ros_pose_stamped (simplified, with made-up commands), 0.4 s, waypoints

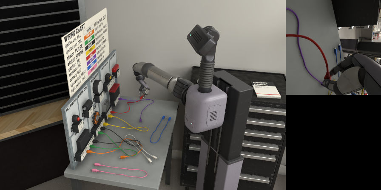R 125 -596 105, 49 25 -83, -68 71 -18, 2, tips 13 29 104, 13 48 105, 5 38 52, -8 36 47. Base. Camera 836 1043 1122, -35 -80 -49, -91 40 -1
pose: {position: {x: 0.1253, y: -0.5959, z: 0.1052}, orientation: {x: -0.380, y: 0.879, z: 0.020, w: 0.287}}
gripper: {position: 0.0020}
thumb: {thumb_x: 0.0130, thumb_y: 0.0285, thumb_z: 0.1039}
index: {index_x: 0.0133, index_y: 0.0483, index_z: 0.1054}
middle: {middle_x: 0.0055, middle_y: 0.0379, middle_z: 0.0525}
ring: {ring_x: -0.0083, ring_y: 0.0359, ring_z: 0.0471}
base: {forward: 0.0000, left: 0.0000, turn_left: 0.000}

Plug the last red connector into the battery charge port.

pose: {position: {x: 0.1848, y: -0.6196, z: 0.0978}, orientation: {x: -0.063, y: 0.942, z: -0.114, w: 0.310}}
gripper: {position: 0.0000}
thumb: {thumb_x: 0.0150, thumb_y: 0.0462, thumb_z: 0.0970}
index: {index_x: 0.0169, index_y: 0.0294, index_z: 0.0973}
middle: {middle_x: 0.0054, middle_y: 0.0380, middle_z: 0.0525}
ring: {ring_x: -0.0082, ring_y: 0.0359, ring_z: 0.0470}
base: {forward: 0.0001, left: 0.0000, turn_left: 0.000}
